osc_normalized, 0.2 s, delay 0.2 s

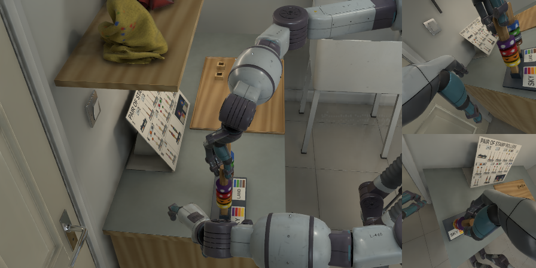R 684 318 240, -21 26 -94, 61 -72 -33, 21, tips 20 38 153, 34 78 154, 8 81 154. L 765 485 146, 17 -18 -97, -67 70 -25, 119, tips 22 14 152, 30 -130 154, 6 -130 154. Base. Camera 601 1229 1225, 12 -73 -67, -99 -12 -4

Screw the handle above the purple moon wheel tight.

[0.004, 0.002, -0.001, -0.002, 0.002, -0.014, 0.89, 0.000, 0.000, 0.000, 0.000, 0.000, 0.000, 0.000, 0.000, 0.000, 0.000, 0.000, 0.000, 0.000, 0.000, 0.000, -1.00, 0.000, 0.000, 0.000, 0.000, 0.000, 0.000, 0.000, 0.000, 0.000, 0.000, 0.000, 0.000]
